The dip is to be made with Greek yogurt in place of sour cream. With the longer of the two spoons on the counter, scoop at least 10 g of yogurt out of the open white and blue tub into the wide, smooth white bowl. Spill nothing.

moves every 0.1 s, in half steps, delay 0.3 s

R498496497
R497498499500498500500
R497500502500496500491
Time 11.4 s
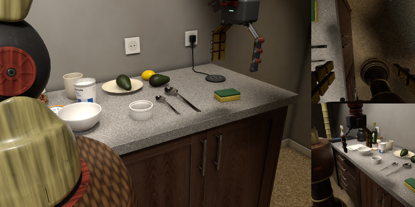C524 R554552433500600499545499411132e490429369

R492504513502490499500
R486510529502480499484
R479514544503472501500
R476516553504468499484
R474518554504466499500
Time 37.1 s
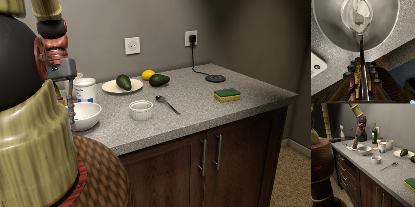C524 R430588428512593465599486496011e435438392

hold
hold
hold
hold
R498496497
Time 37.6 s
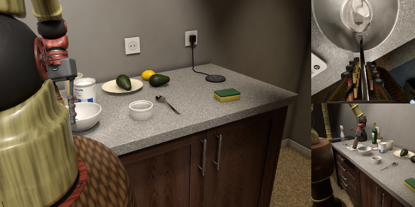C524 R430588428512593465599486496025e435438392

R499492498
R498484501
R496464508
R493442512500500500506
R493426515
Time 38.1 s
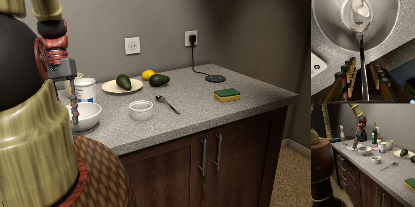C524 R430587428512593465599486496036e435437391

R493418512500500500514
R494414509
R495414506500500500514
R498420504
R498428501499500498503
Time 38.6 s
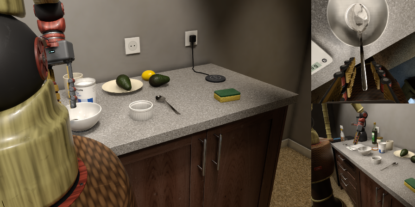C524 R429574431512593465599486496041e437431385

R499448498
R499470498
R499488498498500501500
hold
hold
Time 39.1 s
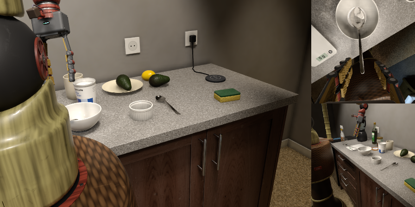C524 R428555433512593465599485496057e438424376

R499496496
hold
hold
hold
hold
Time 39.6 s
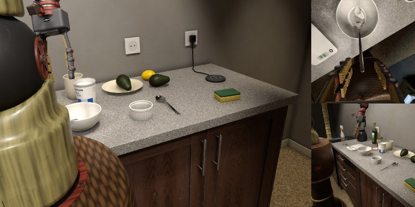C524 R428554433512593464599486496057e438424376

hold
hold
hold
hold
hold
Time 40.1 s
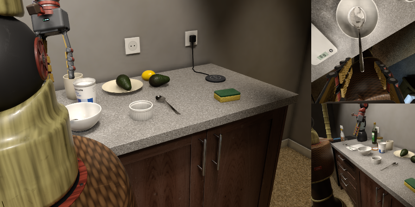C524 R428554433512593465599486496057e438424376

hold
hold
hold
hold
hold
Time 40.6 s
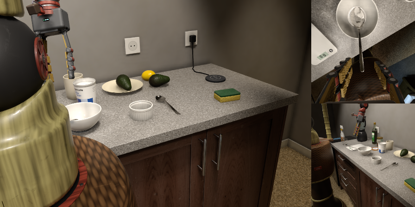C524 R428554433512593465599486496057e439424376

hold
hold
hold
hold
hold
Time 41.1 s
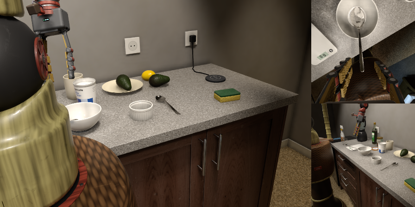C524 R428554433512593465599486496057e439424376

done
